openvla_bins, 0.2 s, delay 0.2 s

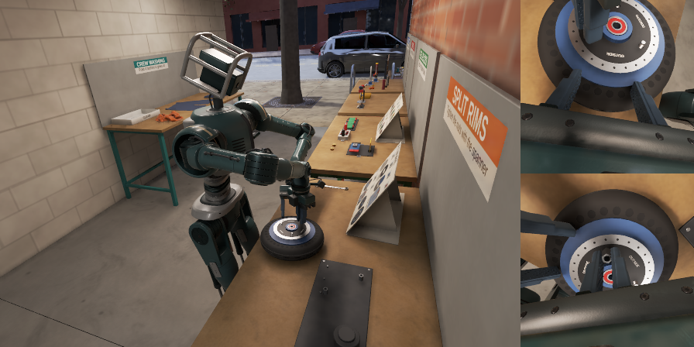R 158 175 1167, 7 91 42, 52 32 -79, 13. L 133 168 1240, -6 93 -36, -99 0 17, 70. Base. Camera 749, -8 -91 -41

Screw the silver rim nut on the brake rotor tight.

128 128 127 135 210 165 18 128 128 128 128 128 128 162 128 128 128
